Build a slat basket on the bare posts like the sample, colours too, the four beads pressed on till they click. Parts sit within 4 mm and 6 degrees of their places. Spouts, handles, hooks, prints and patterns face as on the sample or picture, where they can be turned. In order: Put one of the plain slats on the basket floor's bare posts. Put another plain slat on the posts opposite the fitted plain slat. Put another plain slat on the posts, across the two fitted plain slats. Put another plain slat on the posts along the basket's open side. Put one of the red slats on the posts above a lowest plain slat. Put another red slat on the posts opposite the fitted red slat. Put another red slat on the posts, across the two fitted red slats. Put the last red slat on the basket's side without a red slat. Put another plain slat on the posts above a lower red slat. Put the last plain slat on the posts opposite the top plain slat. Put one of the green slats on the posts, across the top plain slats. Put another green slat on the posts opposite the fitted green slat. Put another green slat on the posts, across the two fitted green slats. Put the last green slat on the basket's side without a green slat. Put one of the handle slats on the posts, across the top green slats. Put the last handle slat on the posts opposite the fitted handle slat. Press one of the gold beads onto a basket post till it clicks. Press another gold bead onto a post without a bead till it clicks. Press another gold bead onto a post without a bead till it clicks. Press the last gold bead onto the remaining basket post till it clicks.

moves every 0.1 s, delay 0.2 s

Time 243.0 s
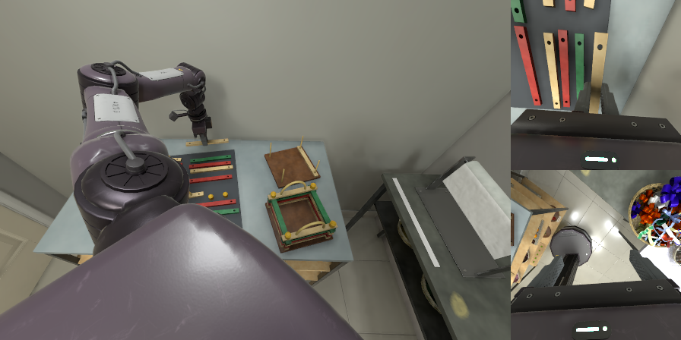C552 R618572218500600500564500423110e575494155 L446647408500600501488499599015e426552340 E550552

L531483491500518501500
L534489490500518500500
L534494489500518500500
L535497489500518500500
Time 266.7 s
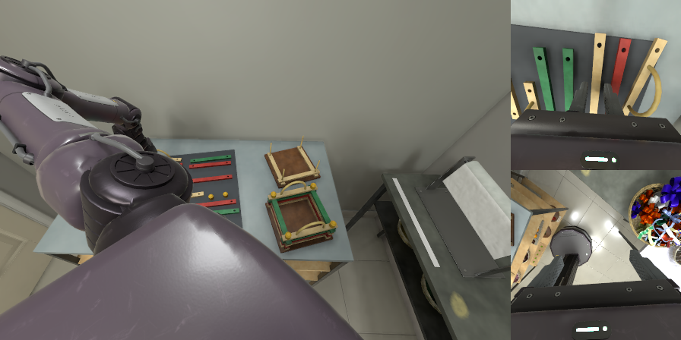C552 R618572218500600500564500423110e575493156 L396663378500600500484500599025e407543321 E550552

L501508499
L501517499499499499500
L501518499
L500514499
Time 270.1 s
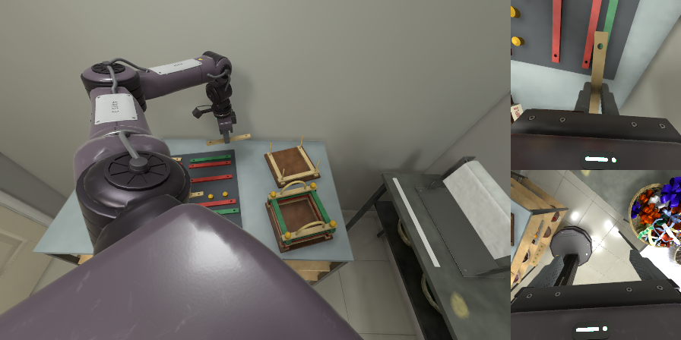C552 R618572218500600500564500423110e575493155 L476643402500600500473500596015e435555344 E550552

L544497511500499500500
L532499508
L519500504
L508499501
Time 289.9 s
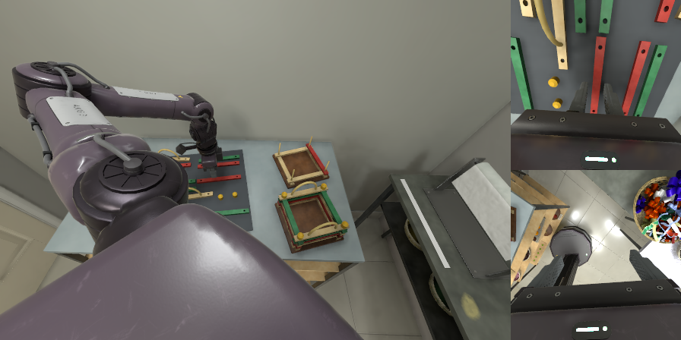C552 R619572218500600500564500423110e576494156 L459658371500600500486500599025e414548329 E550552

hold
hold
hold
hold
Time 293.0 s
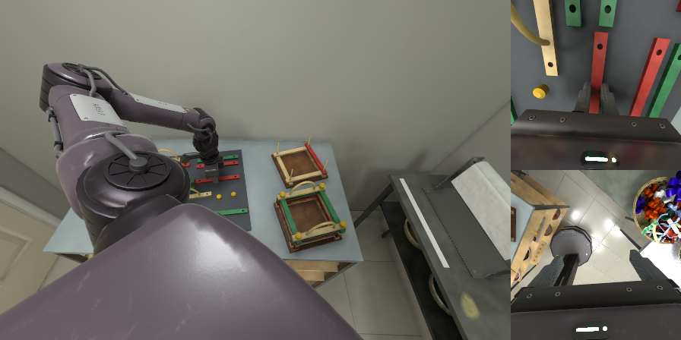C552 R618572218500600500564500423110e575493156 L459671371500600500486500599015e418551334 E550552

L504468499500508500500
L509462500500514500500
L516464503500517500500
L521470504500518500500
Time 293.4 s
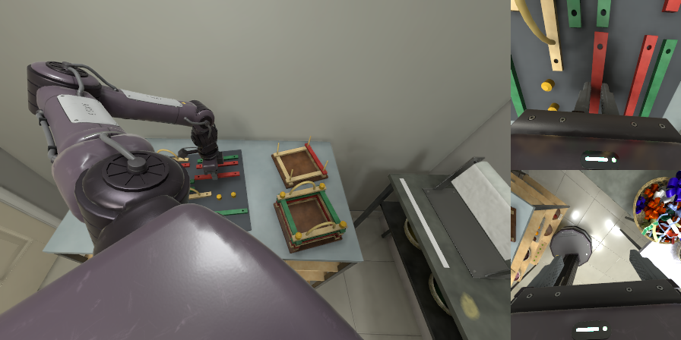C552 R618572218500600500564500423110e575493156 L461660371501600500494500600015e414548330 E550552

L527475505500519501500
L530479506500519501500
L532484506500519500500
L534486506500519500500
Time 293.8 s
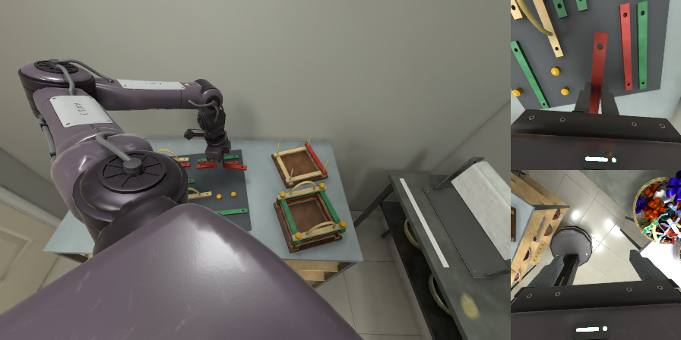C552 R618572219500600500564500423110e575493156 L471647374500600500523500597015e418549334 E550552

L534488506500519500500
L535491507500519500500
L536492507500519500500
L535493507501518500500e530502517
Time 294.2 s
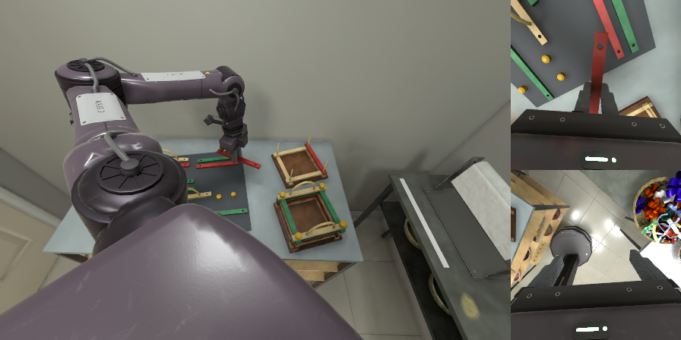C552 R618572218500600500564500423110e575493156 L486642377500600500550500586015e428552341 E550552

L535495507501518499500
L536495507500519499500
L536496506500519500500
L536497506501519500500e536498511
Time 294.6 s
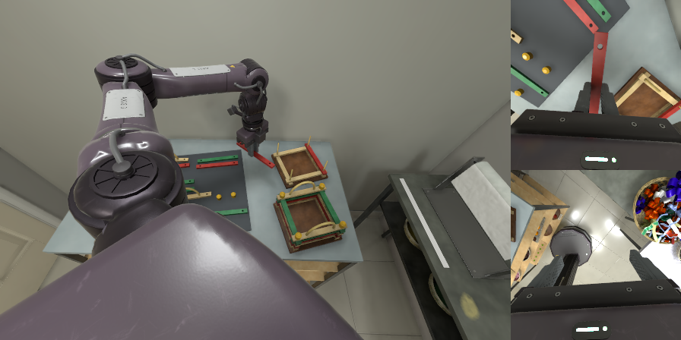C552 R618572218500600500564500423110e575493155 L502640381500600500573500568015e441553347 E550552

L536499506501519500500e540491511
L535500507500518500500e541488508
L534505507500516500500e542490506
L531510506501513499500e540494502
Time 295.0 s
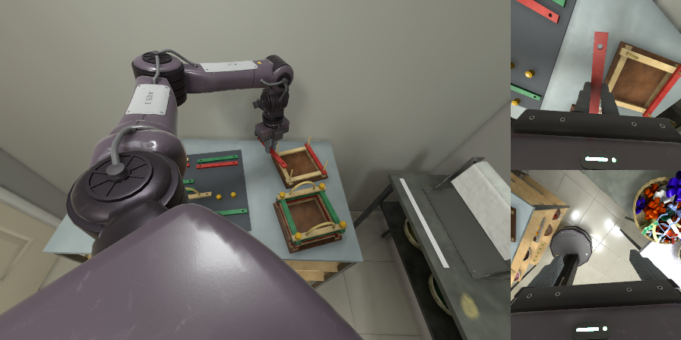C552 R618572218500600500564500423110e575494155 L518639384500600500590500544015e458551351 E550552

Re502498502 L519512504501508499500e527499501
L506514501
L499508499
L498500499500500500500
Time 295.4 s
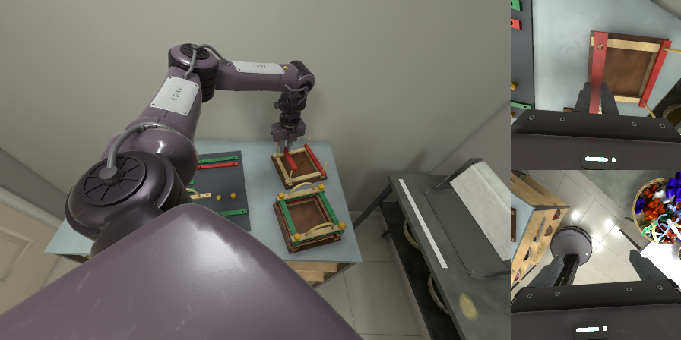C552 R618573218500600500564500423110e574494155 L528644387500600500596500529015e468550352 E550552

hold
L500500498
R500500499
L500499499
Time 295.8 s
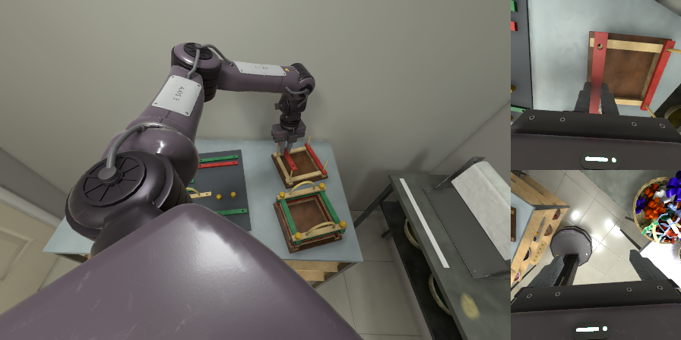C552 R618572218500600500564500423110e574493155 L529645387500600500596500529015e469550352 E550552

L499500499
L498504499
L498507499
L499507499
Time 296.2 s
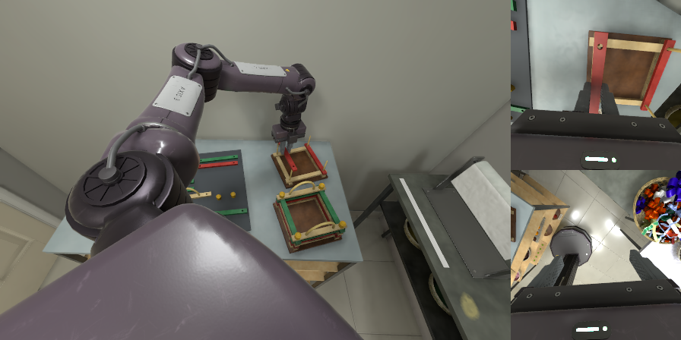C552 R618572218500600500564500423110e574493155 L529646387500600500596500529015e469550352 E550552

L499513499
L499523499
L499530499
L499533499
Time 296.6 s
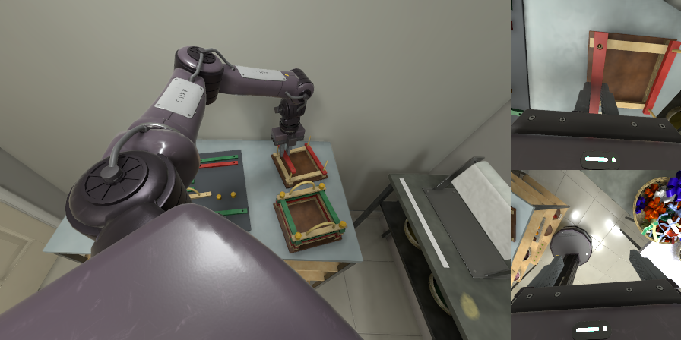C552 R618572218500600500564500423110e574493155 L529652387500600500596500529015e471553352 E550552

L499526499
L500514499
L499504499500500499510
L499500499
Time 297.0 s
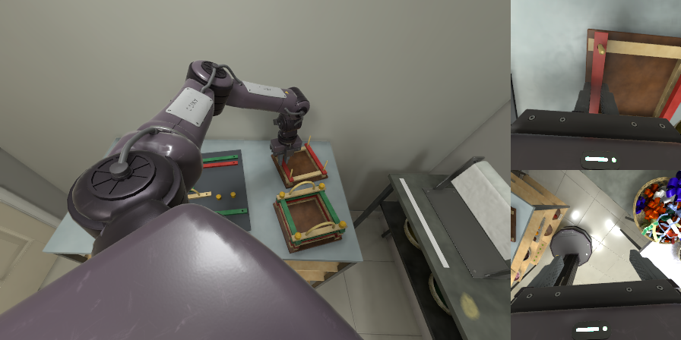C552 R618572218500600500564500423110e574493155 L528664387500600500596500529015e474559351 E550552

hold
hold
hold
hold
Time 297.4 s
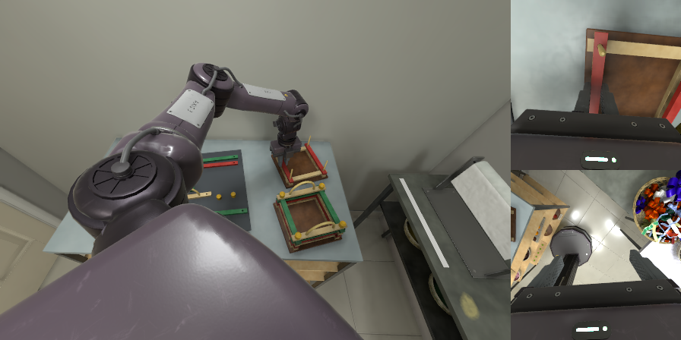C552 R618572218500600500564500423110e574493155 L529665387501600500596499528025e474559351 E550552

hold
hold
L499489499
L498480499500499500500
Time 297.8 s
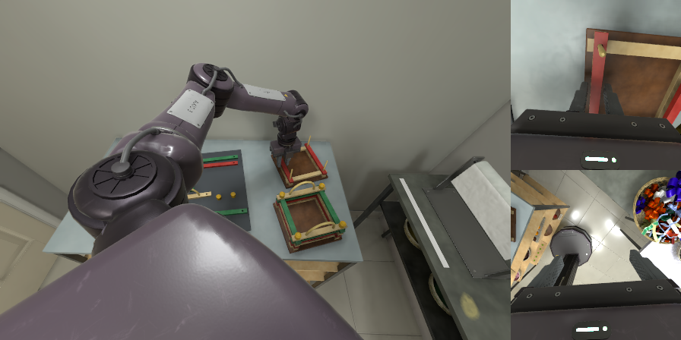C552 R618572218500600500564500423110e574493155 L528665387501600500596500529025e473559351 E550552

L490474499500493500500
L480473499500486500500
L473480500500483500500
L468489501500482500500
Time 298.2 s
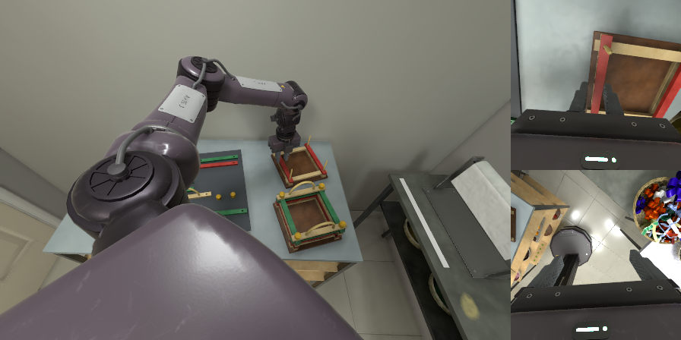C552 R617572218500600500564500423110e574493155 L524655387501600500592499539025e465555352 E550552

L467495501500481500500
L467498501500481500500e477497498
L467501500500482500500
L467501500500482500500
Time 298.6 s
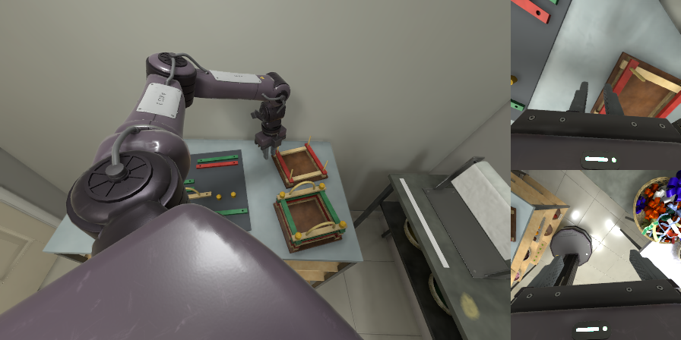C552 R618572218500600500564500423110e575493155 L510652388501600500577499564025e453553351 E550552

L467502501500482500500
L467503501500482500500
L466505500500482500500
L467505500500482500500
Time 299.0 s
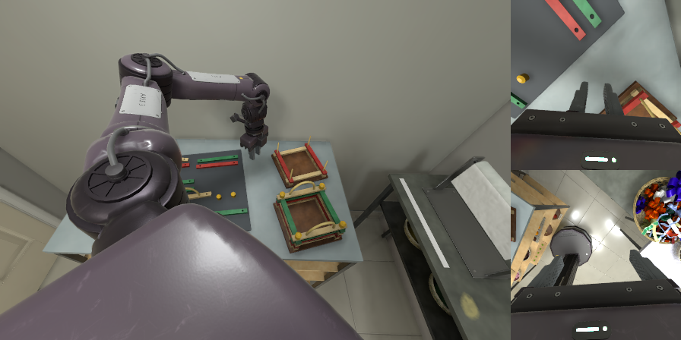C552 R618572218500600500564500423110e575493155 L495653389501600501556499583025e441553347 E550552

L467504500500481500500
L468504500500481500500
L468505500500482500500
L467505500500482500500
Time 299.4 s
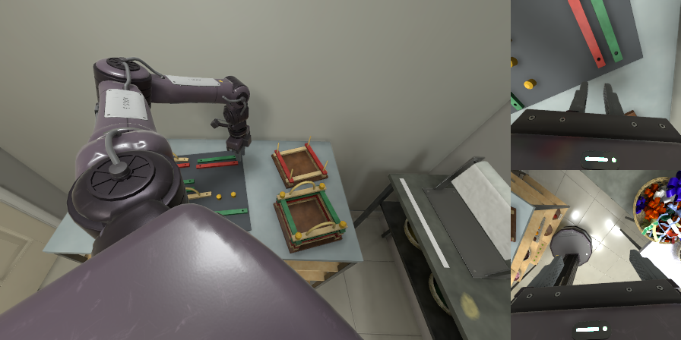C552 R618572218500600500564500423110e575493155 L481656389501600501530499595025e432553343 E550552

L467505501500482500500
L468506500500482500500
L469507500500483501500
L472507500500486500500
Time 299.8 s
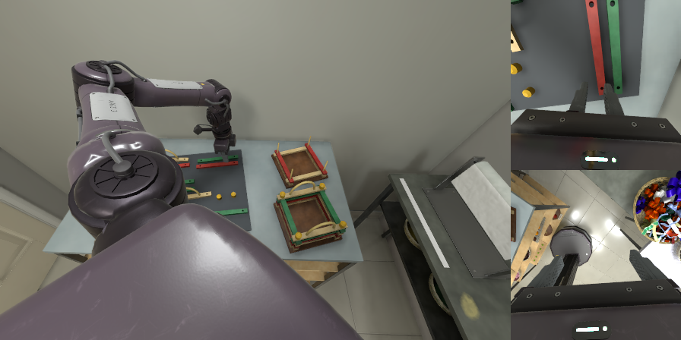C552 R618572218500600500564500423110e575493155 L466659390501600500502500600025e425553339 E550552

L478506500500491500500
L485505500500496500500
L493503499
hold
